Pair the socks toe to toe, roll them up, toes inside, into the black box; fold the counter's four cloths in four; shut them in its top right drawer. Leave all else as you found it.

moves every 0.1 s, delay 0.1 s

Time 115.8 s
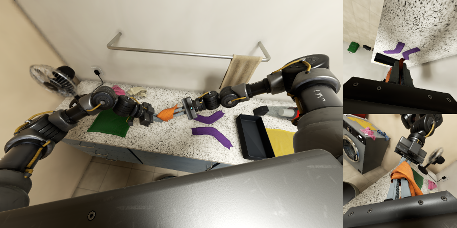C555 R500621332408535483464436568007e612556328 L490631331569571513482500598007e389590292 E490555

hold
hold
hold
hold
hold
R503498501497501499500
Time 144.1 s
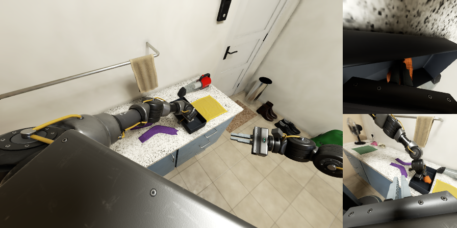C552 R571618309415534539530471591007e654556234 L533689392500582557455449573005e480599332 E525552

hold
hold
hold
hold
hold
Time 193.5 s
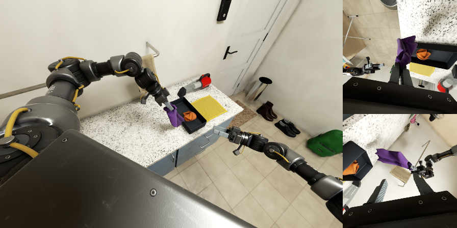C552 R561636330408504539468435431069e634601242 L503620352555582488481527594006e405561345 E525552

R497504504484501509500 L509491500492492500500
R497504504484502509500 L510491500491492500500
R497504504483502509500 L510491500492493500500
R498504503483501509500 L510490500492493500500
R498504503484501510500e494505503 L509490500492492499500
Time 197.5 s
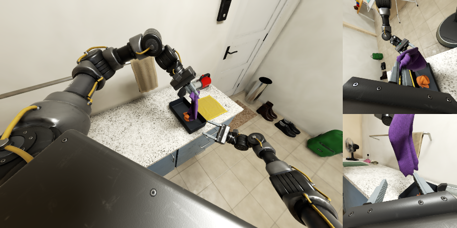C552 R553647340409491542542462583069e608615257 L533593350565570470428570505006e429557353 E525552

hold
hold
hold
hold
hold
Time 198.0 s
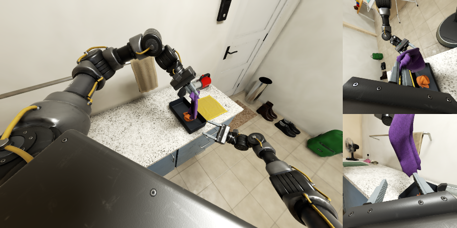C552 R553647340409491542542462583069e608615257 L533593350565570470428570505006e429557353 E525552

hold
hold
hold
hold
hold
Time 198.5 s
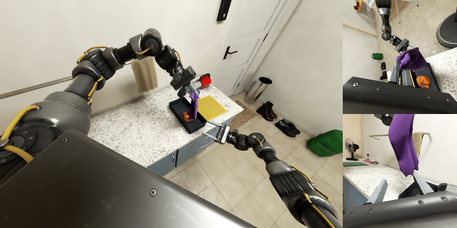C552 R553647340409491542542462583069e608615257 L533593350565570470428570505006e429557353 E525552

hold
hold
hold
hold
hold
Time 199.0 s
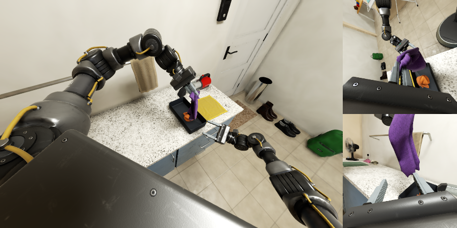C552 R553647340409491542542462583069e608615257 L533593350565570470428570505006e429557353 E525552

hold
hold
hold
L500500500505505498500
L500501500510511496500
L500501499513513496500
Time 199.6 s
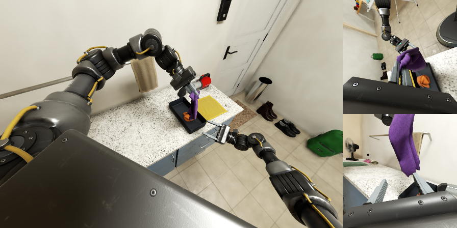C552 R553647340409491542542462583069e608615257 L533593350565570470429570509006e429557353 E525552

L501500499513513496500
L501499499513514496500
L501500500513514495500
L500501500514514495500
L500500499514514495500
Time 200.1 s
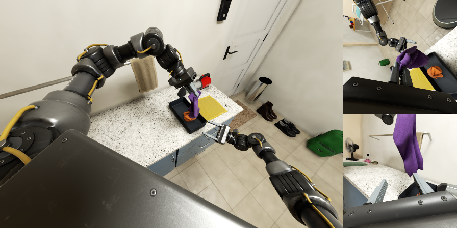C552 R553647340409491542542462583069e608615258 L533594350564571471441569542006e430555353 E525552

L500500499513514495500
L501500500513513496500
L501500500513513496500
L501500499513513495500
L501500499513514495500
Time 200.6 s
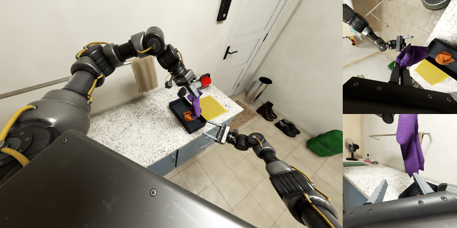C552 R553647340409491542542462583069e608615257 L533594350563573473461559570006e431553353 E525552

L500500500513514495500
L500500500513514496500
L500500499513513496500
L501500499514513495500
L501500500514514495500e498493500
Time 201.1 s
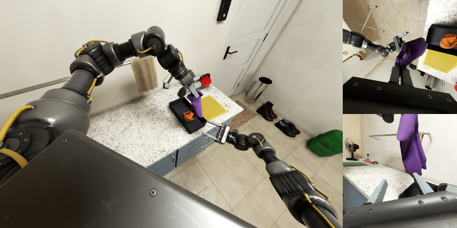C552 R553647340409491542542462583069e608615257 L534594350562574476488540591006e430551353 E525552

Re497500503 L500500500513514496500
L499500500512514496500
L500500500513514496500
L500500500513514496500
L500500499513514497500
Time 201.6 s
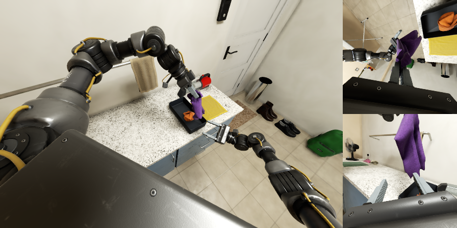C552 R553647340409491542542462583069e607615258 L534594350562575477513519597006e430549353 E525552

L500500499513514497500
L500499499513514496500
L500499500513514496500
L499500501513513496500
L500500500513514496500
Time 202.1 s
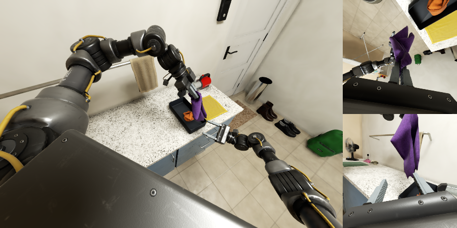C552 R553647340409491542542462583069e607615258 L534594350561576480538494592006e430547354 E525552

L500500499513514497500
L500500499513514497500
L500500500513514496500
L500499500513514496500
L500499500513514497500
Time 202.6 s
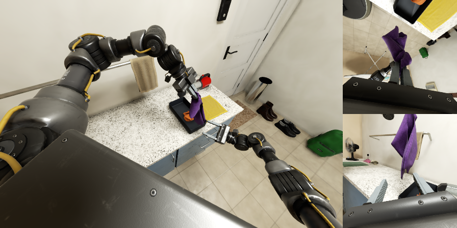C552 R553647340409491542542462583069e607615258 L534594350562577482559470575006e430546353 E525552

L500500500513514497500
L500500500513514496500
L500500500513514496500
L500499500513514496500
L500499500512514497500e498493500
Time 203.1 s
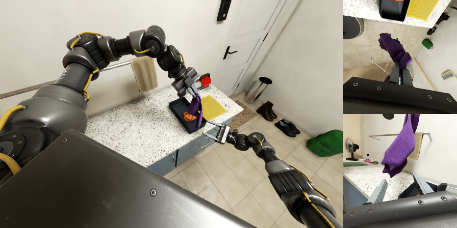C552 R553647340409491542542462583069e607615258 L534594350562577485573451548006e429544353 E525552

L500500500513514498500
L500500499513514498500
L500500499513514497500
L500500500513514497500
L499500500513515498500
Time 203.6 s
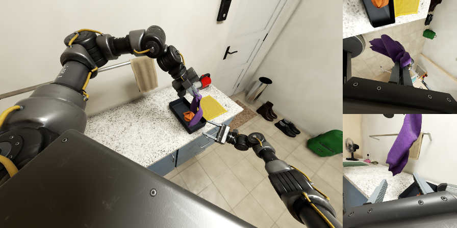C552 R553647340409491542542462583069e607615258 L534594350562577487578440515006e429542353 E525552

L500500500513515498500
L500500500513514498500
L500500499513514497500
L500499499513514497500
L500499500513514497500
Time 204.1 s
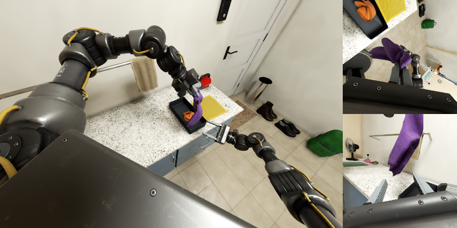C552 R553647340409491542542462583069e607615258 L534594350562578489575437479006e429541353 E525552

L500499500513514498500
L500500500513514498500
L500500499513515498500
L500500500513515497500
L500500500513514497500
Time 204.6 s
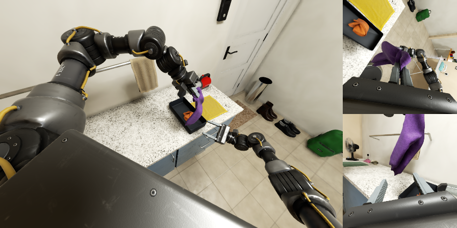C552 R553647340409491542542462583069e607615258 L534594350563577491562443446006e428540353 E525552

L500500500513514498500
L500500500513514498500
L500500500514514498500e499494499
L500499499514514499500
L500499499513514499500
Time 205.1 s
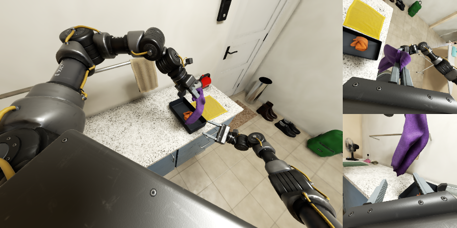C552 R553647340409491542542462583069e607615258 L534594350564577493543458420006e428539352 E525552

L500500500513514499500
L500500500514514499500
L499500500513514500500
L500500500513514500500
L500500500513514499500
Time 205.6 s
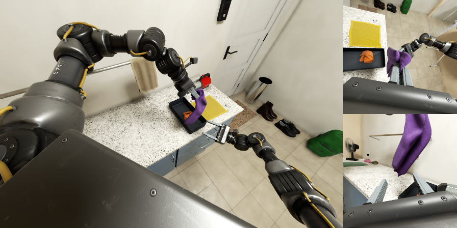C552 R553647340409491542542462583069e607615258 L534594350563577496519479404006e428536352 E525552

L500500499514515499500
L500499499514514499500
L500499500513514500500
L500500500513514500500
L500500500513514499500
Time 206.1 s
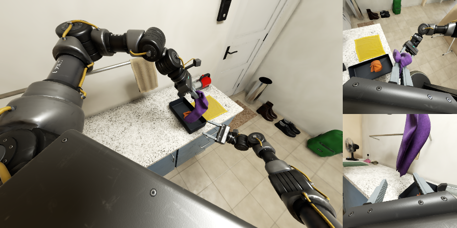C552 R553647340409491542542462583069e607615258 L534594350563578499493504400006e428535352 E525552

L500500500514514499500
L500499500513514499500
L500499499513514499500
L500500500513513499500
L500500500508509500500e501494499
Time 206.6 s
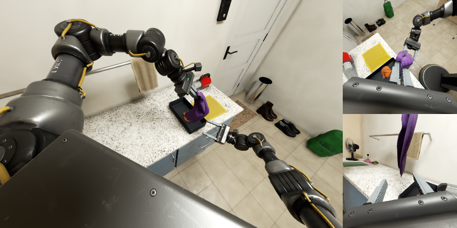C552 R553647340409491542542462583069e607615258 L534594350564577501468528409006e428535352 E525552

hold
hold
hold
hold
hold
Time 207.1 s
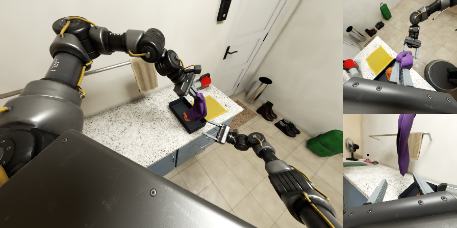C552 R553647340409491542542462583069e607615258 L534594350564577501461534414006e428533352 E525552

hold
hold
hold
hold
hold
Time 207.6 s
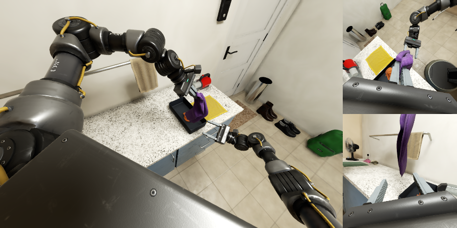C552 R553647340409491542542462583069e607615258 L534594350564577501461534414006e428533352 E525552

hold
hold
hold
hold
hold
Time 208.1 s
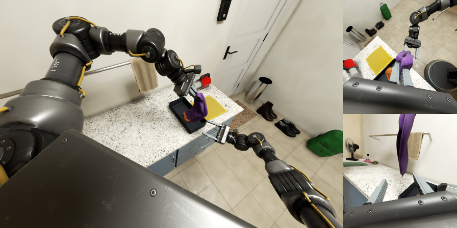C552 R553647340409491542542462583069e607615258 L534594350564577501461534414006e428533352 E525552

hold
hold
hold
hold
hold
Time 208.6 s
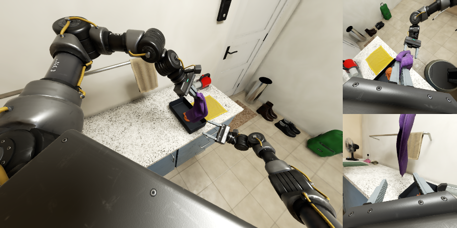C552 R553647340409491542542462583069e607615258 L534594350564577501461534414006e428533352 E525552

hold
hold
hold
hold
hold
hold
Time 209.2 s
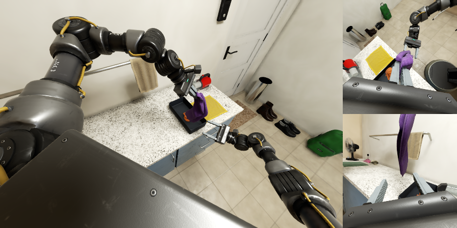C552 R553647340409491542542462583069e607615258 L534594350564577501461534414006e428533352 E525552

L494503503501500500500
L488506507502500500500
L484508509
L483509509501499501500
L483510510502499501500
